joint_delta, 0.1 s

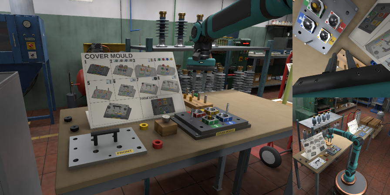R joints 26 -5 107 0 78 29, 549 -233 126, 0 0 -100, 81 58 0, 27. Base. Camera 81 434 315, 75 -60 -30, -62 -78 1

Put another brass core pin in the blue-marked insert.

R512559447500495518500 B500500500
